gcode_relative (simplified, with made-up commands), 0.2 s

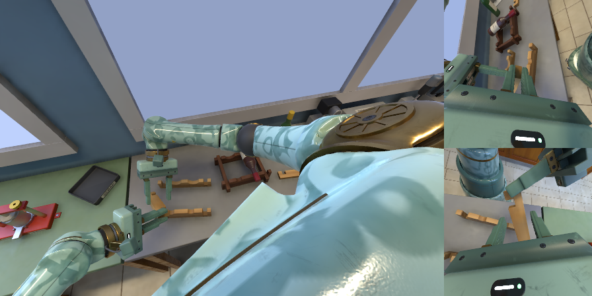R 392 -64 158, -50 52 -69, 31 86 41, 51. L 333 -42 168, -3 -82 -57, -47 52 -71, 14. Base. Head -45 52. Camera 99 -53 688, 44 -43 -79, -71 -71 0

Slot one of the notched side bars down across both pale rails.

T1 G91 G1 X3.1 Y-8.8 Z6.3 A0.4 B-0.7 C0.7 S50.7
T2 G91 G1 X-1.0 Y-1.6 Z1.1 A0.7 B-1.3 C-1.0 S0.0
